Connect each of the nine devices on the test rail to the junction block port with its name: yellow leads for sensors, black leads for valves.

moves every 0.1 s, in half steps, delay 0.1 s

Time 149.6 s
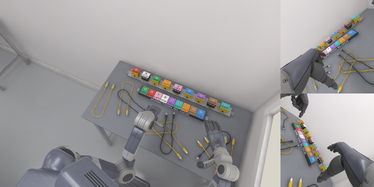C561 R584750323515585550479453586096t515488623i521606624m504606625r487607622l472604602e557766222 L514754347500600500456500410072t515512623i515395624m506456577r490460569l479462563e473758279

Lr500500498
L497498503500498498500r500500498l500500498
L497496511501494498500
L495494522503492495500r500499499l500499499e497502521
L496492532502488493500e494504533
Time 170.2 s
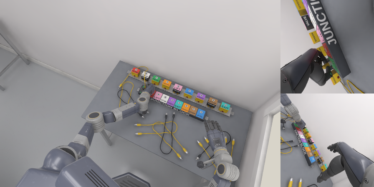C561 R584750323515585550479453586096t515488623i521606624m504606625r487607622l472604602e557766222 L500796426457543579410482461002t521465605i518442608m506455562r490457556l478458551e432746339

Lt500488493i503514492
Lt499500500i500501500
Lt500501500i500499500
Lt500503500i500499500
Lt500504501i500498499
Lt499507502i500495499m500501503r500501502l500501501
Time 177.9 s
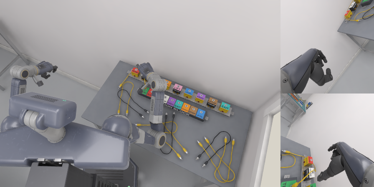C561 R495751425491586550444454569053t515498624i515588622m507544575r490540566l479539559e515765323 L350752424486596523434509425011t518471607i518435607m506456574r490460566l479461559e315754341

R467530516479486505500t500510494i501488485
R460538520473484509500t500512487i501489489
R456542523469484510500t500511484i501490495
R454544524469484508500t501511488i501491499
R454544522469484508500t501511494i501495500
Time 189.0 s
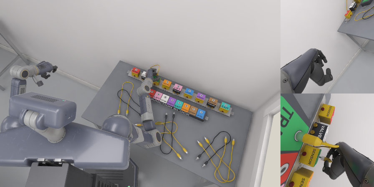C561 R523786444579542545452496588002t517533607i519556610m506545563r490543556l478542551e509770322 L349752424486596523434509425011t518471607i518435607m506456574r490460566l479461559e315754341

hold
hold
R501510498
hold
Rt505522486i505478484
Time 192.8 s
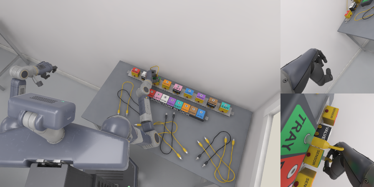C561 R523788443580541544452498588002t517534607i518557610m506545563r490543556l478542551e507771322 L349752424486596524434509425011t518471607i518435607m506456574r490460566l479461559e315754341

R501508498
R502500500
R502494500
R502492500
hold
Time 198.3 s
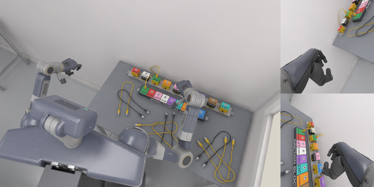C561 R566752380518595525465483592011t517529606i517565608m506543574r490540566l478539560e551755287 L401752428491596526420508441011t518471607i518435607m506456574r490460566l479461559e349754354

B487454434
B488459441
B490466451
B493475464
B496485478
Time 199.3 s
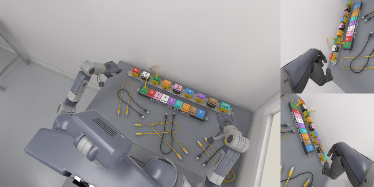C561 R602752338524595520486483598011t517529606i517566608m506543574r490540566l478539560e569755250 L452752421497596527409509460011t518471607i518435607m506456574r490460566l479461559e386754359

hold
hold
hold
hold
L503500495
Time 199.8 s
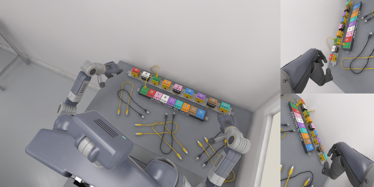C561 R603752337523595520486483598011t517529606i517565608m506543574r490540566l478539560e569755250 L452752421497596527409509460011t518471607i518435607m506456574r490460566l479461559e386754359

L513502484498500499500
L532506465493498498500
L553510450491498496500
L567514438489498497500
L571516431486498495500
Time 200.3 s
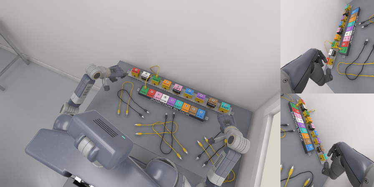C561 R603752337523595520486483598011t517529606i517566608m506543574r490540566l478539560e569755250 L465755408499598519410508458011t518471607i518435607m506456574r490460566l479461559e391756360

L573516430486498495500e533510510
L573516430486496495500e536506512
L573516430486496495500e542508510
L575516428486498493500e545510507
L573516428486498493500
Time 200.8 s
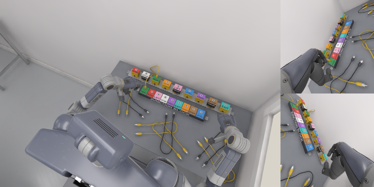C561 R603752337523595520486483598011t517529606i517566608m506543574r490540566l478539560e569755250 L485759390503600507411506454011t518471607i518435607m506456574r490460566l479461559e401759362

L573516430486496493500
L573516430486496493500
L573516430486498493500
L573516430486498493500
L571516431486496493500e552502503
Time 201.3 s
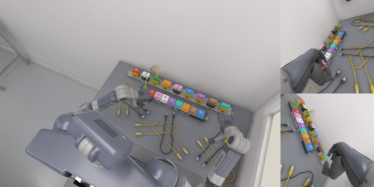C561 R603752337523595520486483598011t517529606i517565608m506543574r490540566l478539560e569755250 L506764370509599494413505451011t518471607i518435607m506456574r490460566l479461559e416762363

L571516431486496493500e552500501
L571516431488496493500e554502495
L573516428488496493500e555502490
L573516430488498493500
L571516431488498493500
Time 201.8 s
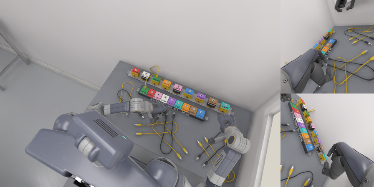C561 R603752337523595520486483598011t517529606i517565608m506543574r490540566l478539560e569755250 L527769350514597482415503448011t518471607i518435607m506456574r490460566l479461559e432762361

L569516431485496491500
L568520434485496491500
L565526436488496493500e545498483
L555538447488496493500
L543554458487496491500
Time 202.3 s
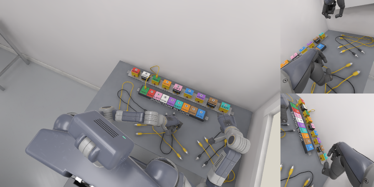C561 R603752337523595520486483598011t517529606i517565608m506543574r490540566l478539560e569755250 L548778331522593469417501444011t518471607i518435607m506456574r490460566l479461559e445762356

L533566467487496491500
L526570473487496491500
L523568476488496493500
L521560478490496494500
L513538486495496495500
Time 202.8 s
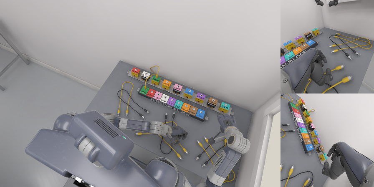C561 R603752337523595520486483598011t517529606i517566608m506543574r490540566l478539560e569755250 L555794324528588461419500442011t518471607i518435607m506456574r490460566l479461559e444768347

L504518493497498497500
hold
L498500499
hold
hold
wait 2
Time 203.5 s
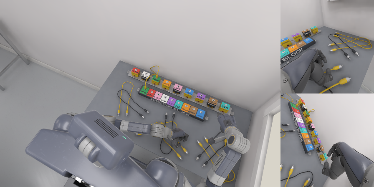C561 R603752337523595520486483598011t517529606i517565608m506543574r490540566l478539560e569755250 L556797323529587460419500441011t518471607i518435607m506456574r490460566l479461559e444769346

L496498501
Le500496508
L496500499
hold
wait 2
L504506491
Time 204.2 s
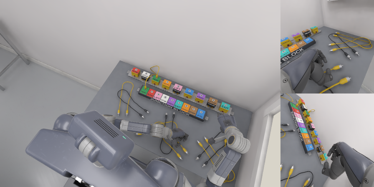C561 R603752337523595520486483598011t517529606i517565608m506543574r490540566l478539560e569755250 L556797323530587460419500441011t518471607i518435607m506456574r490460566l479461559e444769347

L510514483
L519526470500502500500
L527536460
L521540468500502498500
L508538484
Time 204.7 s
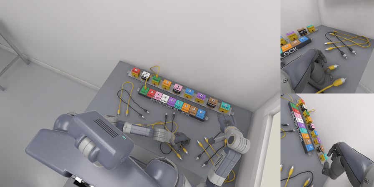C561 R603752337523595520486483598011t517529606i517565608m506543574r490540566l478539560e569755250 L561804316529587459418500442011t518471607i518435607m506456574r490460566l479461559e449768344

L500528494
L498516499
hold
hold
L498502499
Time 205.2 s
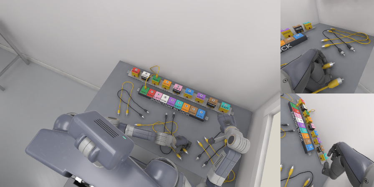C561 R603752337523595520486483598011t517529606i517565608m506543574r490540566l478539560e569755250 L562809315529586459418500442011t518471606i518435607m506456574r490460566l479461559e449769343

Lt499500500
Lt499496500i500504500
Lt499495500
Li500504500
Lt500502500i501504500
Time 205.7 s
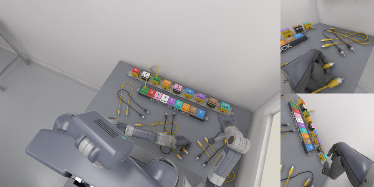C561 R603752337523595520486483597011t517529606i517565608m506543574r490540566l478539560e569755250 L562809315529586459418500442006t518468606i518438607m506456574r490460566l479461559e449769342

Li501504500
Li500505500
Lt500499499i500501499
Lt500492497i501506496m500500498r500499498l500499498
Lt501486495i502510494m500500497r500500497l500500497
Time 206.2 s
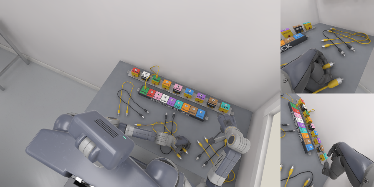C561 R603752337523595520486483598011t517529606i517565608m506543574r490540566l478539560e569755250 L562810315529586459418500442006t518470606i519442607m506456574r490460566l479461559e449769342

Lt500486494i502511494m500500497r500500497l501500497
Lt500488495i502510495m500500497r500500497l501499498
Lt501491496i502509496m500500497r500500497l501499498
Lt501490496i502510495m500500497r500500497l500500498
L498500500t501489495i502512494m500500497r500500497l500500498
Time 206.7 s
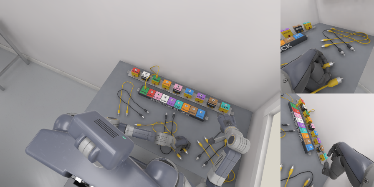C561 R603752337523595520486483598011t517529606i517565608m506543574r490540566l478539560e569755250 L562810315529586459418500442002t518466605i519442607m507456568r490460560l479460555e449769342

Lt501488494i502513493m500500497l500500498
Lm500500497r500499497l500499498
Lm500500497l500499498
hold
Lm500499498r499499499l500499499
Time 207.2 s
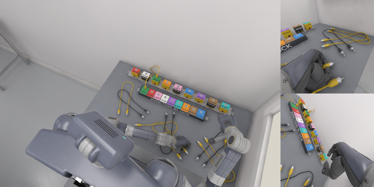C561 R603752337523595520486483598011t517529606i517566608m506543574r490540566l478539560e569755250 L562810315529586459418500442002t518466605i518442607m507456563r490459557l478459551e449769342

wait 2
Lt502482490i504518489r500499500
Lt502481489i504519487e497510478
Lt503479488i505520486e494520460
Lt503481490i504519488r500499499e496520458
Lt503480489i504520487e496516460
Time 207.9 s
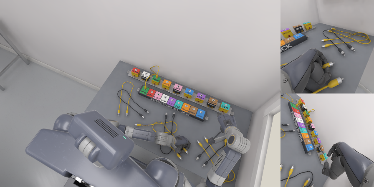C561 R603752337523595520486483598011t517529606i517565608m506543574r490540566l478539560e569755250 L562809315529586459418500442002t517466605i518442607m507455562r490458556l478458551e448772336

Lt503480488i505520486e497512462
L498500499e499510463
Le499510463
Le501508465
Le502506467
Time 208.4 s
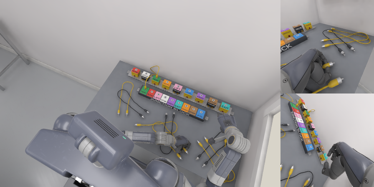C561 R603752337523595520486483598011t517529606i517565608m506543574r490540566l478539560e569755250 L562809315529586459418500442002t517466605i518443607m507455562r490457556l478458551e447775326

Le502504467
Le502504467
Le502502468
Le504502468
Le504500468
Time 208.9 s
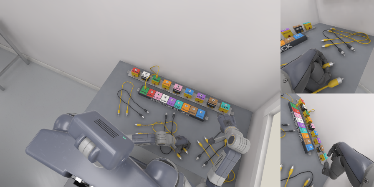C561 R603752337523595520486483598011t517529606i517565608m506543574r490540566l478539560e569755250 L562809315529586459418500442002t517465605i518442607m507455562r490457556l478458551e447776317

Le505498470
R498498499 Le505498472
R500498494502502500500 L498498499
R505496486502504500500 L498492499
R515494469506512500500 L499478502
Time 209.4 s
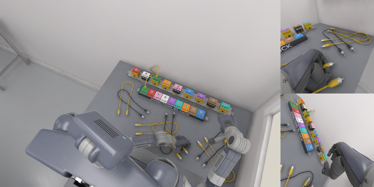C561 R604752336524595520487482598011t517529606i517565608m506543574r490540566l478539560e568755249 L562809315529586459418500442002t517465605i518442607m507455562r490457556l478458551e447776311

R527490450511520501500 L501460506502500500500t503483491i504518489
R537488433515526500500 L501446506507502502500t502487494i503514492m500500499r500499499l500499499
R543486425514530499500 L503440505512504505500t501491496i502511494
R540488430514528499500 L506436507520506507500
R534490440512524499500 L504436507529508509500l500501500
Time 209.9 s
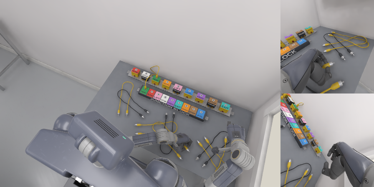C561 R613749321529592525508471595011t517529606i517565608m506543574r490540566l478539560e559762243 L563797317526590464417502444003t518466606i518442608m507455562r490456555l478457550e453773312

R523494459508518498500e482508484 L503434505532510511500e542478494
R509496479504510499500 L503436503534510512500
L503436503536508512500
R498498499 L503438503535508510500
L503438503535508510500
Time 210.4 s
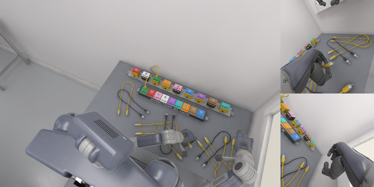C561 R618748313532591527519466592011t517529606i517565608m506543574r490540566l478539560e556763241 L564780319514599493412510453003t517466606i518442608m507455562r490456555l478458550e464767311

R498498499 L502438501535508508500
L502440501535506508500
L503440503537506507500
L503440503536506505500
L501440504536504503500
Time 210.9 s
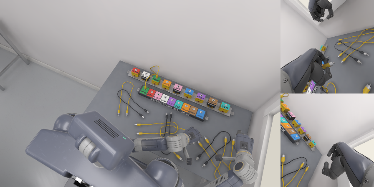C561 R618748313532591527519466592011t517529606i517566608m506543574r490540566l478539560e556763241 L565762322508595530408518465003t517466606i518442608m507455562r490456555l478458550e472760310

L501442504536504503500
L501442504534504504500
L501440504536502503500
L501442504535502501500
L501444504535502501500t502489495i503512493m500500501r500501501l501500501
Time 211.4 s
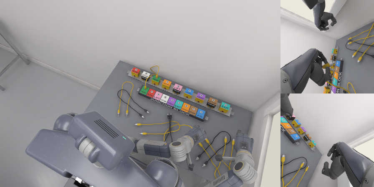C561 R618748313532591527519466592011t517529606i517565608m506543574r490540566l478539560e556763241 L566747324506582557407525474003t517466606i518442608m507455562r490456555l478458550e478754310

L500442506535500500500t502487494i503514492
L500442506535500500500t502485492i500516489
L501442506533500500500t503483490i498517488
L505436505526500498500t504481489i502519487
L512430505520500497500t504479487i503520485
